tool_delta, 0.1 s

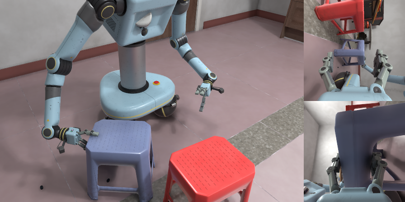R -254 806 851, 98 9 -19, -9 100 0, 69. L 267 795 1144, -40 18 -90, -20 -97 -10, 104. Camera 1074, 0 56 83, 100 0 0

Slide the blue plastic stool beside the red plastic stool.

R490496555499483496480 L500500500
